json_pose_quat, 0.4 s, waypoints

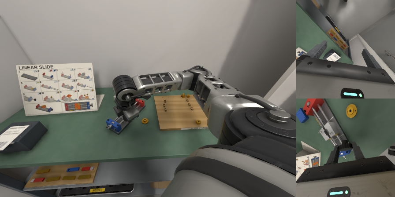R 410 -210 102, 34 -13 -93, -94 3 -35, 40. L 420 262 301, 0 0 -100, 0 100 0, 110. Base. Head -43 36. Camera 104 -60 444, 59 -55 -59, -68 -73 0
{"right": {"position": [0.410, -0.210, 0.102], "rotation": [0.081, -0.675, 0.714, -0.166], "gripper": 0.040}, "left": {"position": [0.420, 0.262, 0.301], "rotation": [0.001, -0.001, 1.000, 0.001], "gripper": 0.110}, "base": [0.000, 0.000, 0.000], "head": [-0.749, 0.628]}

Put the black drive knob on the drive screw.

{"right": {"position": [0.432, -0.119, 0.091], "rotation": [-0.077, -0.724, 0.634, -0.260], "gripper": 0.030}, "left": {"rotation": [0.000, -0.001, 1.000, 0.000]}}
